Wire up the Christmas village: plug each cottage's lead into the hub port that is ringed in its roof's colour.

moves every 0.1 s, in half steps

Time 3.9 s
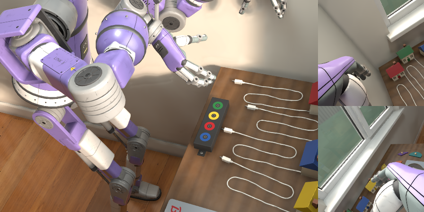C550 R498707463583552521506530405096t515488623i521606624m504606625r487607622e442668408 L544736535500600500405500530096t515512623i521394624m504394625r487393622e475744556

hold
L500502500
L500508500501500498500
L502518501500500496500
L502530501499500493500
L501542503500498491500
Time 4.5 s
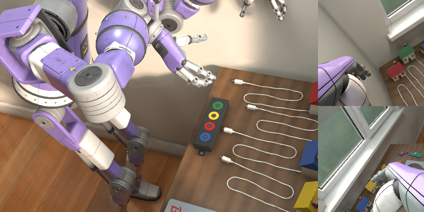C550 R498707463583552521506530405096t515488623i521606624m504606625r487607622e442668408 L544740535503600500405503531096t515512623i521394624m504394625r487393622e472746556

L500552504502498487500
L497560505501500485500e444538524
L491566505502500483500e432540530
L484572506502500481500e421540531
L477572507501502479500e410536530
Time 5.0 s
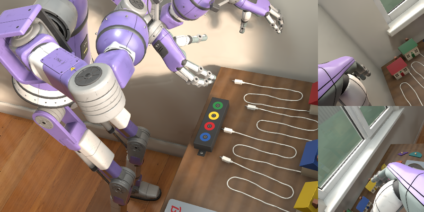C550 R498707463583552521506530405096t515488623i521606624m504606625r487607622e442668408 L543757536517598502406516530096t515512623i521394624m504394625r487393622e455756562

L468570507500504478500e401532535
L456566508500506478500e393526537
L447564508501506476500e388518539
L439554506499506475500e385508540
L430546506496508476500
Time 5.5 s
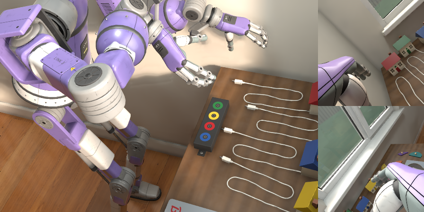C550 R498707463583552521506530405096t515488623i521606624m504606625r487607622e442668408 L531774538538592500413536534096t515512623i521394624m504394625r487393622e426762572

L425534504496510476500
L420526504495510478500
L419516503495510478500
L417506502494510480500e404460538
L420498499493510481500e416456537
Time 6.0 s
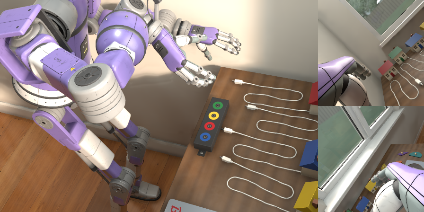C550 R498707463583552521506530405096t515488623i521606624m504606625r487607622e442668408 L510779539557582492426555540096t515512623i521394624m504394625r487393622e397755582

L425492499493510483500e424454533
L431488500494508486500e435456524
L440486500494506488500
L452486499494506490500
L461486499495506493500
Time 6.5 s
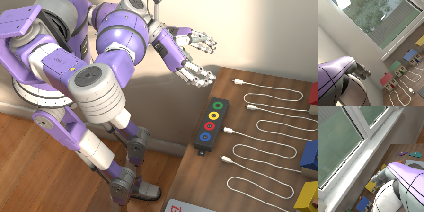C550 R498707463583552521506530405096t515488623i521606624m504606625r487607622e442668408 L493775538566573483437566541096t515512623i521394624m504394625r487393622e380744588

L471490500495504496500
L482494500497502496500
hold
hold
hold
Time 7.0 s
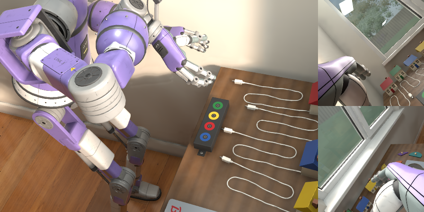C550 R498707463583552521506530405096t515488623i521606624m504606625r487607622e442668408 L488774538568571480440569541096t515512623i521394624m504394625r487393622e377740590

L500500500
hold
Rr500497501
Ri501500500m501500500r500476499
Ri502500500m502500500r501442481
Ri502500500r502441455
Rr503464450
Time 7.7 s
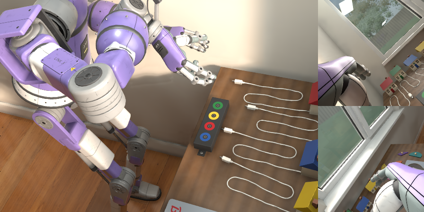C550 R498707463583552521506530405096t515488623i523605624m506606625r489543590e442669408 L488774538568571480440569541096t515512623i521394624m504394625r487393622e377740590

hold
hold
Rr500500494
hold
R502502501504502500500
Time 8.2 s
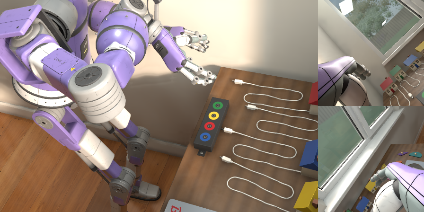C550 R498707463583552521505530405096t515488623i523606624m506606625r490540566e442669408 L488774538568571480440569541096t515512623i521394624m504394625r487393622e377740590

R503506504512506499500
R504510506519510498500
R505514507529514496500
R507520508540520495500
R508524511548526497500
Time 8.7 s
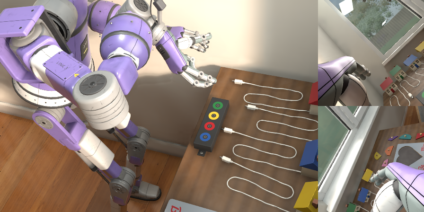C550 R500711465587544522494554416096t515488623i523606624m506606625r490540566e443674408 L488774538568571480440569541096t515512623i521394624m504394625r487393622e377740590

R510530511555532497500
R510534511561540498500
R508538511567546499500
R505544509572554502500e496566498
R503548508575560505500e492572498
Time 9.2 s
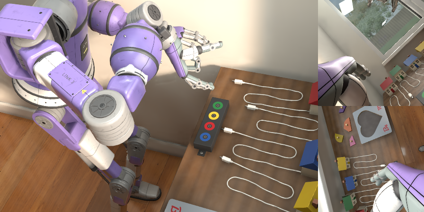C550 R502721468594534505469591472096t515488623i523606624m506606625r490540566e444688407 L488774538568571480440569541096t515512623i521394624m504394625r487393622e377740590

R501552507578566509500e488572501
R497556505576572512500e485570499
R493560505576576517500e479570501
R489560508576580521500e475570501
R488558507572580526500e471566504
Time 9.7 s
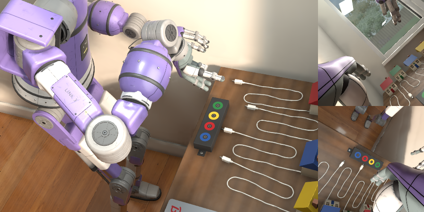C550 R500737468578556473469573561096t515488623i523606624m506606625r490540566e439707407 L488774538568571480440569541096t515512623i521394624m504394625r487393622e377740590

R485558508568580528500e467564504
R485554508564580529500e464558505
R482552509560580531500e462556504
R483546507555572533500e463550507
R486542506551568533500
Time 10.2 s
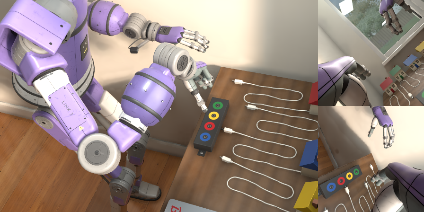C550 R494753471533591474516522596096t515488623i523606624m506606625r490540566e430723409 L488774538568571480440569541096t515512623i521394624m504394625r487393622e377740590

R488536507545562531500
R488532506539556530500
R491526505532548526500
R494520504527540522500
R495514502521532517500e479522507
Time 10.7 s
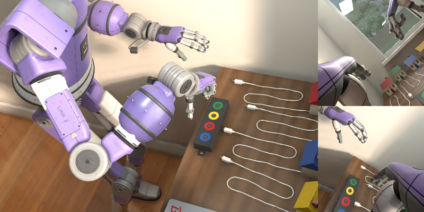C550 R491760473502600497557502582096t515488623i523606624m506606625r490540566e422731410 L488774538568571480440569541096t515512623i521394624m504394625r487393622e377740590

R496510498514522511500
R498508499508512506500
hold
hold
hold
B503498505
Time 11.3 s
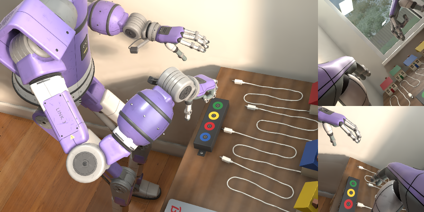C550 R490761473497600502563500578096t515488623i523606624m506606625r490540566e419733411 L488774538568571480440569541096t515512623i521394624m504394625r487393622e377740590

B510493518
B520487536
R504502495 B528483551
B534480560
B534479560
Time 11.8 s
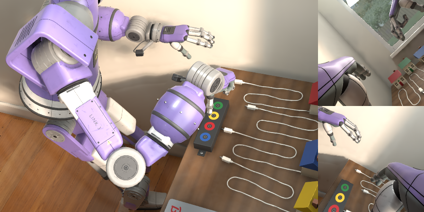C550 R507761477497600502549500587096t515488623i523606624m506606625r490540566e444733405 L494774541570571491434569530096t515512623i521394624m504394625r487393622e375740576

B528482550
B519488535
B508495517
hold
hold
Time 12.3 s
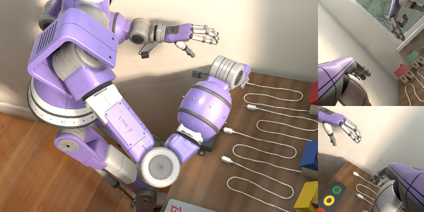C550 R515761481497600501541500591096t515488623i523606624m506606625r490540566e463733403 L497774544571571498432569524096t515512623i521394624m504394625r487393622e376740565

hold
hold
hold
hold
hold
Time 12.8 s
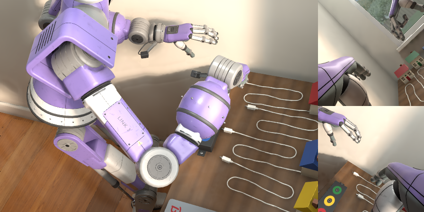C550 R515761481497600502541500591096t515488623i523606624m506606625r490540566e462733403 L497774543571571498432569524096t515512623i521394624m504394625r487393622e376740565

R500506500 L500504500
R498522499501500503500e502522501 L498520499501500503500e500510500
R497540501e505544498 L496538500e500522500
R497548501e508558497 L497546501e501532498
R503536499e511550496 L502536501e503534499
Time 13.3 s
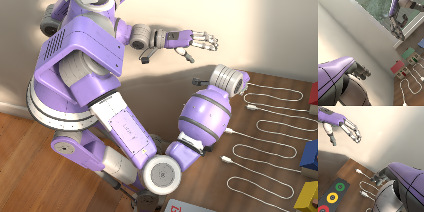C550 R514770481496600502541500591096t515488623i523606624m506606625r490540566e463741403 L496782543569572498431568525096t515512623i521394624m504394625r487393622e376744565

R502528501e511544496 L503532499e503532499
R503508499499500497500e510524498 L504512500499500497500e503520499
L504500500
R503498499
hold
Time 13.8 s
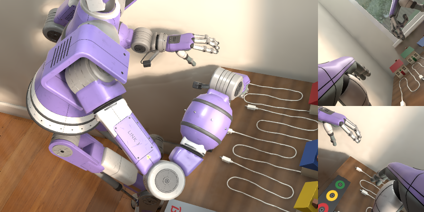C550 R515772481497600501541500591096t515488623i523606624m506606625r490540566e464747402 L497784543570571498431569524096t515512623i521394624m504394625r487393622e376749565

hold
R499504502i500498501
R499516502t500506501i500491501m500494500
R500534500t500511501i500486501m500488500
R498558499t500512501i501488500m500488500
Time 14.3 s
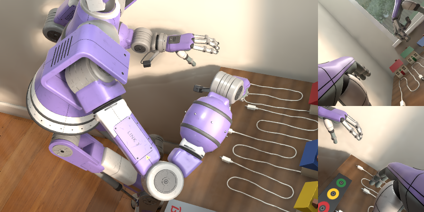C550 R515777481497600501541500591084t515496624i523593626m506598625r490540566e463748403 L497785543570571498431569524096t515512623i521394624m504394625r487393622e376749565

R497572501t500513500i501490500m500488500
R500580500500502500500t500512500i500489500m500488500
R500576500t500513500i500489500m500488500
R500558500t500513500i500489500m500488500
R500538500t500511500i500489500m501488500
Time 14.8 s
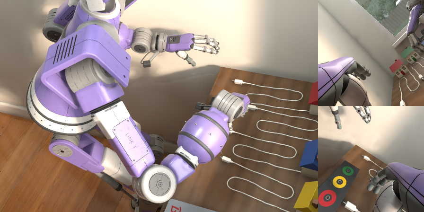C550 R515796481497600502542500591047t515516624i524577626m506579625r490540566e457753405 L497785543570571498431569524096t515512623i521394624m504394625r487393622e376749565

R500520500t500510500i500494500m501490500
Rt500502500i500495500m500495500
Rt500503500m500497500
Ri500497499m500498499
R500500500t500501500i500497500m500498500
R497510501t500502500i500499500m500499500
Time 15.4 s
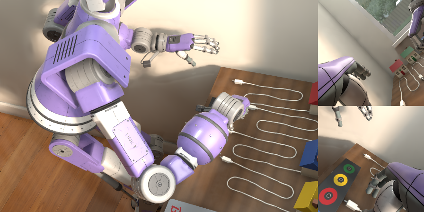C550 R515798481497600501542500591032t515522624i524569625m506570625r490540566e457754405 L497785543570571498431569524096t515512623i521394624m504394625r487393622e376749565

R494524504t500507499i500497500m500497500r500500499
R489538504t500502500i500499500m500498500r500501500
R488544503t500504499i500497499m500498499r500501500
R491540505501502498500t501511498i499494499m500495499r500500498
R494532504t500501500i500499500m500499500r500499500
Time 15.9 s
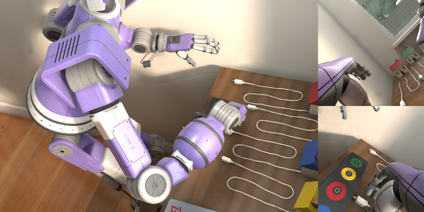C550 R512807482497600502543500590017t516532623i523563625m506565624r490541565e453757406 L497785543570571498431569524096t515512623i521394624m504394625r487393622e376749565

R497524501t500505499i500498500m500497500r500500499
R500518500t499499501i500498501m500498501r500500502
R500512500t500501501m500496501r500500501
Rt500501501i500496500m500496500
Rt500503501i500495500m500495500
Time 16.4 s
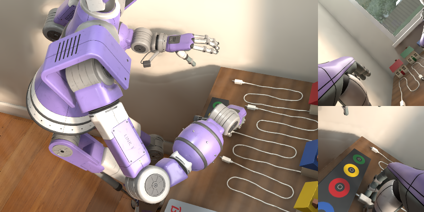C550 R512810482498600502543499590013t515532624i523560625m506561625r490540566e452758407 L497785543570571498431569524096t515512623i521394624m504394625r487393622e376749565

Rt500504500i500495500m500495500
Rt500505500i500495500m500495500
Rt500501499i500500499m500495500 L500500500
Rm500495500
Rt501508498i499495499m500498499
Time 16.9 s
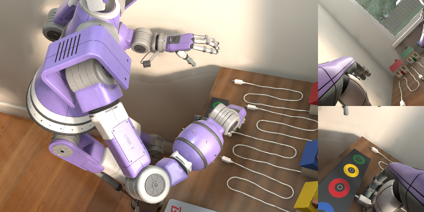C550 R512810482498600502543499590009t515532624i524558625m507555626r490540566e452758407 L497785543570571498431569524096t515512623i521394624m504394625r487393622e376749565

Rt501517495i499491498m499496497r500500497
Rt502524492i498488496m499492495
R499500497t502524491r500500497
R498484499498498495500i497488496r500500497
R496468500495498487500
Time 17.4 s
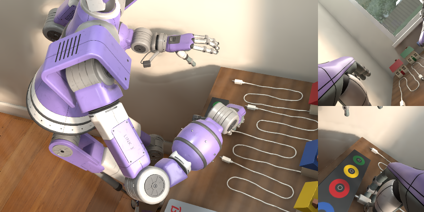C550 R512808482501600501542499591006t515535624i524557626m506555625r490540561e452757407 L497785543570571498431569524096t515512623i521394624m504394625r487393622e376749565

R492458498493498479500r500500497
R486454498491498473500i498487495m499491496r500501497
R479456497489498468500
R475466497490498466500r500501498
R473470496490496466500
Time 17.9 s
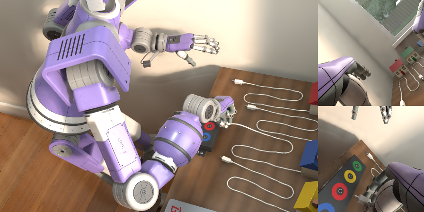C550 R508797481528596492540496592005t514535624i524557626m506556625r490541558e445756402 L497785543570571498431569524096t515512623i521394624m504394625r487393622e376749565

R475470497490496466500m500490495r500501498
R476470495490496466500
R473470496488498465500
R476472495488498465500
R476476495490498466500
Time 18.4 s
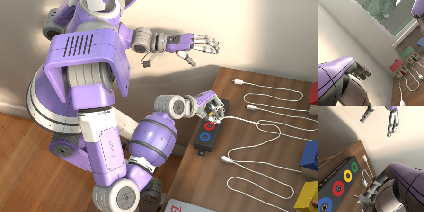C550 R502788479557581484535493593005t514535624i524556626m507556625r490542556e432757400 L497785543570571498431569524096t515512623i521394624m504394625r487393622e376749565

R478480494490496466500
R478484496488496465500
R478488496488498465500
R478494494490498466500
R480496495490498466500
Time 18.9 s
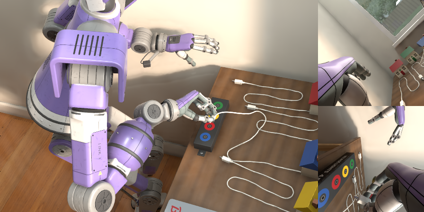C550 R497784478580557479530492595005t514535624i524556626m507556625r490542556e417756400 L497785543570571498431569524096t515512623i521394624m504394625r487393622e376749565

R480498495488498465500
R480498495489498464500e437494516
R480500495489498464500
R481498493488498465500
R481500493488498465500
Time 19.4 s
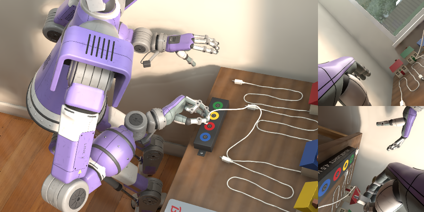C550 R492782476594526477526493596005t514535624i524556626m507556625r490542556e399754405 L497785543570571498431569524096t515512623i521394624m504394625r487393622e376749565

R482502496488496465500
R484504497488496470500
R488504497492498476500
R493504497495498482500
R496504500
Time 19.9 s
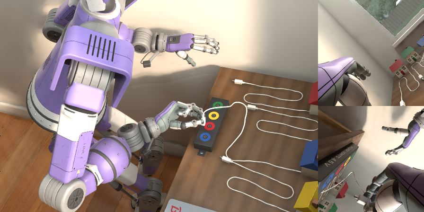C550 R489783475598503478522495597005t514535624i524556626m507556625r490542556e398753404 L497785543570571498431569524096t515512623i521394624m504394625r487393622e376749565

R498502499499500497500
hold
hold
R502516501506500496500
R502534501512500494500
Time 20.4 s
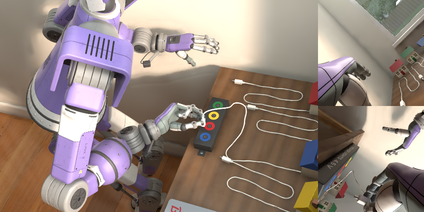C550 R489785475598502478522492597005t514535624i524556626m507556625r490542556e400754404 L497785543570571498431569524096t515512623i521394624m504394625r487393622e376749565

R503544499512500493500
R500546500512500493500
R500542500509500495500
R500534500
R500526500
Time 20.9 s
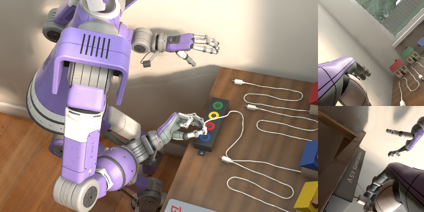C550 R489796475598499478522484596005t514535624i524556626m507556625r490542556e405758407 L497785543570571498431569524096t515512623i521394624m504394625r487393622e376749565

R500520500
R500518500
R499516497
R498516495
R499516493
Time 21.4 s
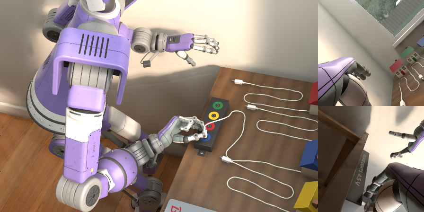C550 R489800475598499478521483596005t513536624i524556626m507556625r490542556e407760408 L497785543570571498431569524096t515512623i521394624m504394625r487393622e376749565

R498520490
R498520490
hold
hold
hold
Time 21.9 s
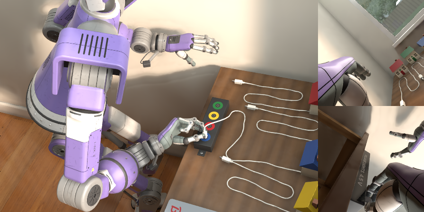C550 R489800475598498478521483596005t513537624i524558626m507557626r490542556e407760408 L496785544570571498431569524096t515512623i521394624m504394625r487393622e376749565

R500516496
R500516500
R500510500
R500504500r500501500
R502502501t504513496i498493497m499495497r500500502
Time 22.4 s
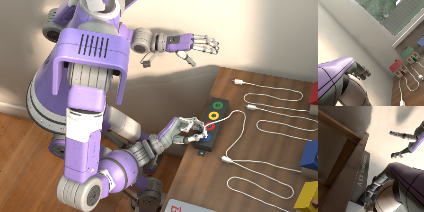C550 R489800475598499478522483596005t513536624i524557626m507557625r490543556e407760408 L497785543570571498431569524096t515512623i521394624m504394625r487393622e376749565

R501500503499500502500t503498499i500504499m500506499r500499505
Rt502488500i501513500m500513500r500496507
R499500502t502487500i501513499m500514500r500498507
R485492504500500504500t501489501i499509500m500509501r500499505
R473482505504500511500t500496501i499503500r500501503
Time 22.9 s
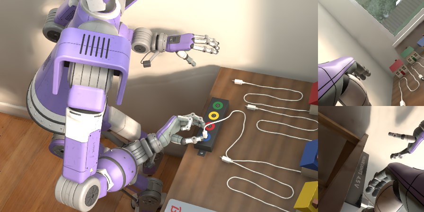C550 R487799476598502478522483596032t515523624i524570625m506571625r490540565e406759408 L497785543570571498431569524096t515512623i521394624m504394625r487393622e376749565

R478468500507502519500
R495454493508504526500t500501500m500499500
R516444485509504531500
R531440482510502534500
R536444480511502532500
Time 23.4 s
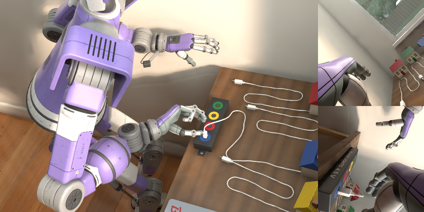C550 R489787472593529477529483594032t515523624i524571626m506570625r490540566e398752403 L497785543570571498431569524096t515512623i521394624m504394625r487393622e376749565

R534454481512502530500
R534464481511502532500e551484458
R535476477510502534500e580480445
R534490476511502536500e582476449
R532498475511502536500e580472454
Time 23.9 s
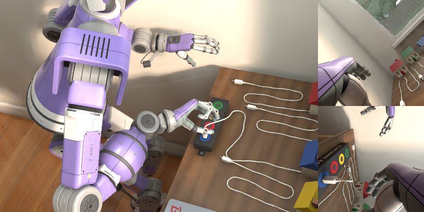C550 R498781467579558480536483592032t515523624i524571626m506570625r490540566e411747392 L497785543570571498431569524096t515512623i521394624m504394625r487393622e376749565

R534500474511502536500
R534500474511504536500
R533496474511504536500
R533498474513504537500
R533500474513504537500
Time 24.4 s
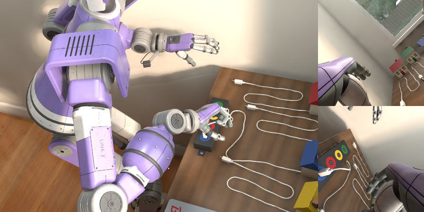C550 R507781460554583485544487589032t515523624i524571626m506570625r490540566e430737383 L497785543570571498431569524096t515512623i521394624m504394625r487393622e376749565

R534500474511502536500
R529504476511502536500
R526510477513504537500
R517524484513504537500
R509536486511502536500
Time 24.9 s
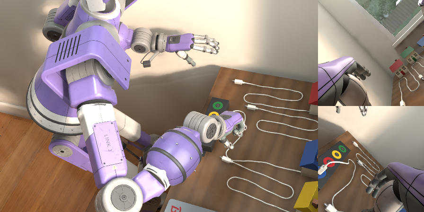C550 R512785454523597494550494587032t515523624i524571626m506570625r490540566e441730381 L497785543570571498431569524096t515512623i521394624m504394625r487393622e376749565

R498544490512502535500
R492550494510502534500
R491544496509502528500
R495532497507502519500
R496520498504502511500
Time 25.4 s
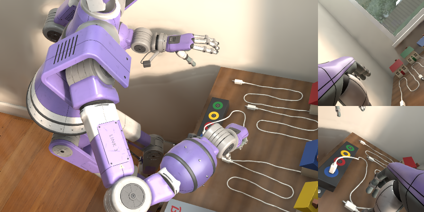C550 R510796453498600502552500585032t515523624i524571626m506570625r490540566e445733383 L497785543570571498431569524096t515512623i521394624m504394625r487393622e376749565

hold
hold
hold
R497512501t500501500i500499500
R495526502t500506499i500497499m500497499r500500499
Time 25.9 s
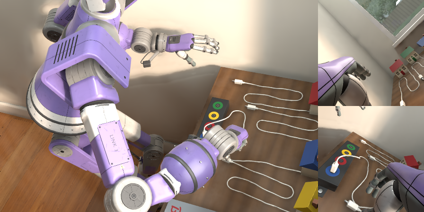C550 R509798453497600502552500585031t515524624i524570626m506570625r490540566e445734384 L497785543570571498431569524096t515512623i521394624m504394625r487393622e376749565

R489538504500502500500t500502500i500497500m500498500r500499500
R488546506500504500500t500506499i500497499m500497499r500500499
R492542503t501512497i499494499m500494498r500500497
R495530502t500501500i500499500m500499500r500501500
R498524499t500504499i500498500m500498500r500500499
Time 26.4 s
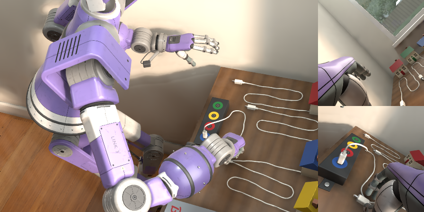C550 R507808454497600502554500584017t516532623i523565625m506565624r490541565e444738386 L497785543570571498431569524096t515512623i521394624m504394625r487393622e376749565

R500520500t499498502i501499501m500499502r500500502
Ri500497501m500497501
R500504500t500501501i500497500m500496500
Rt500504500i500495500m500495500
Rt500505500i500494500m500495500
